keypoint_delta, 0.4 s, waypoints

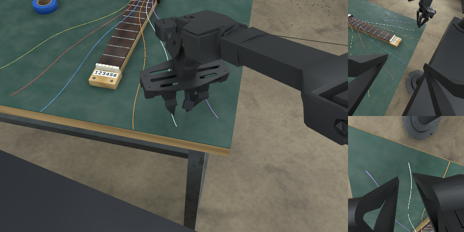R 13 494 427, -8 99 12, -94 -4 -33, 26. L -338 357 459, 78 63 7, 3 8 -100, 66. Camera 1380, 0 77 63, 100 0 0

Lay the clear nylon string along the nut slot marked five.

R493503506499500486520503497 L500500500500500500500500500
